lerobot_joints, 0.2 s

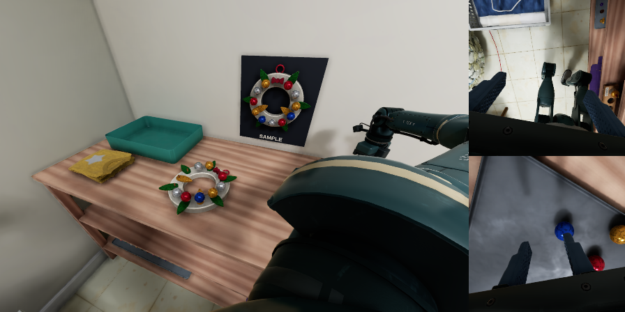R joints 76 122 -98 66 -74 76 -33, 39 -759 89, 1 1 -100, -44 -90 -1, 46. L joints 140 49 -109 110 -53 99 -121, 362 206 346, 0 0 -100, 0 -100 0, 110. Torso joints 338. Base. Head -50 35. Camera 86 -68 503, 53 -63 -57, -77 -64 0
{"right_j1.pos": 75.7, "right_j2.pos": 122.5, "right_j3.pos": -97.6, "right_j4.pos": 65.9, "right_j5.pos": -73.9, "right_j6.pos": 75.7, "right_j7.pos": -33.0, "right_grip.pos": 42, "left_j1.pos": 140.3, "left_j2.pos": 48.8, "left_j3.pos": -108.6, "left_j4.pos": 109.9, "left_j5.pos": -53.0, "left_j6.pos": 98.6, "left_j7.pos": -121.4, "left_grip.pos": 100, "t1.pos": 337.7, "forward.pos": 0.0, "left.pos": 0.0, "turn_left.pos": 0.0, "pan.pos": -50.1, "tilt.pos": 35.1}

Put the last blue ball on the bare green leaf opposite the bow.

{"right_j1.pos": 79.6, "right_j2.pos": 120.2, "right_j3.pos": -102.8, "right_j4.pos": 57.8, "right_j5.pos": -73.4, "right_j6.pos": 74.8, "right_j7.pos": -36.5, "right_grip.pos": 42, "left_j1.pos": 140.2, "left_j2.pos": 48.8, "left_j3.pos": -108.7, "left_j4.pos": 110.1, "left_j5.pos": -53.2, "left_j6.pos": 98.5, "left_j7.pos": -121.3, "left_grip.pos": 100, "t1.pos": 339.3, "forward.pos": -0.2, "left.pos": -0.1, "turn_left.pos": 0.0, "pan.pos": -50.1, "tilt.pos": 35.1}
